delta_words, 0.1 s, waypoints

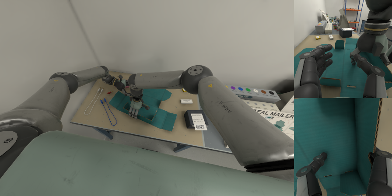R -71 678 335, -5 99 -10, -48 -11 -87, 86, tips 0 -52 144, 23 51 147, 0 52 146, -23 54 146. L -90 581 458, 92 19 -35, -36 4 -93, 56, tips 0 38 145, 23 -36 147, 0 -36 147, -23 -36 147. Base. Head 11 56. Camera 703, 0 83 56, 100 0 0

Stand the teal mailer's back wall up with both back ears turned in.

R right 2 down 10 away 2 tipnear 1 tipleft 1 close 2t500497501i500499500m500496501r500491501 L right 24 down 1 away 39 tipnear 9 ccw 4 tipleft 6 open 1t500500499i500500500m500500500r500500500 B500500500 E501500
